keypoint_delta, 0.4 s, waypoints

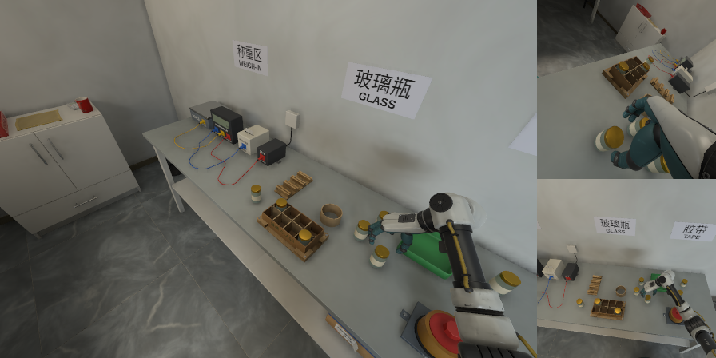R 362 597 388, 0 100 0, -85 0 52, 62, tips 15 8 124, 24 85 126, 7 85 126, -10 40 66, -21 39 60. Base. Camera 705, 0 65 76, 100 0 0

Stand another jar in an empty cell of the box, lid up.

R499513500492500504509500494t500505500i500495500m500495500r500500499l500500500 B500500500
